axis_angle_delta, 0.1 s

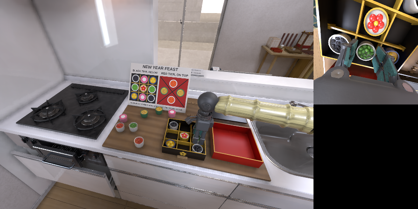R 639 -146 60, 0 0 -100, 100 -10 0, 53. Base. Camera 136 10 650, 78 10 -61, 13 -99 0

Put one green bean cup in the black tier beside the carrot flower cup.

position: 0.0 0.0 0.0
base: 0.0 0.0 0.0
